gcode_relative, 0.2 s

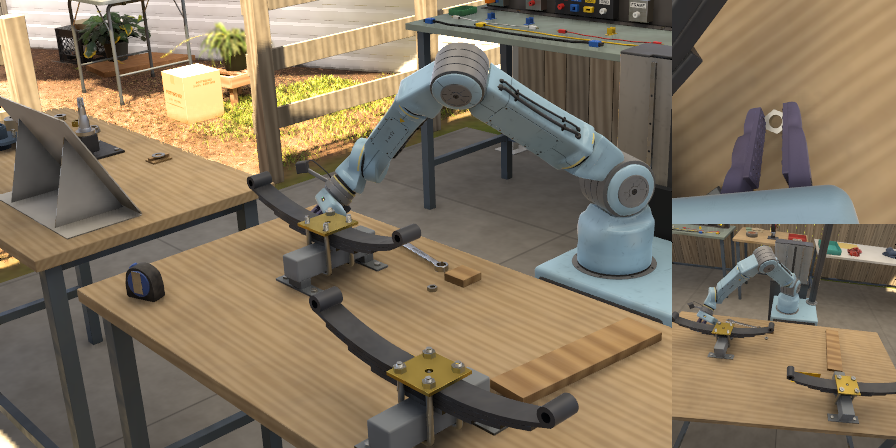R 491 -466 43, 68 -36 -64, -47 -88 0, 16. Camera 1645 1115 824, -57 -73 -37, -77 64 -7

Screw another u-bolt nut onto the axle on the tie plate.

G91 G1 X-6.6 Y3.3 Z5.3 A0.0 B0.0 C0.0 S0.0
